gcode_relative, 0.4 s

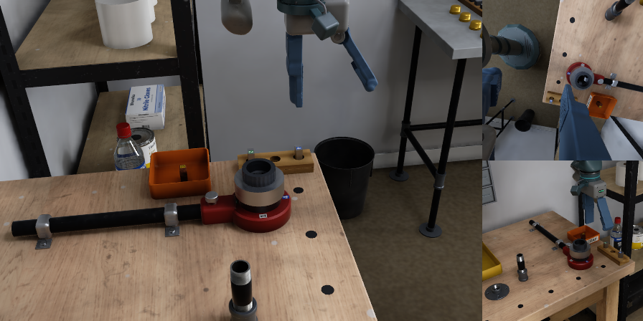R 553 -150 220, 0 0 -100, 95 -31 0, 90. Camera 862 514 594, -25 -79 -55, -94 33 -5

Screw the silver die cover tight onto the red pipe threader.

M2
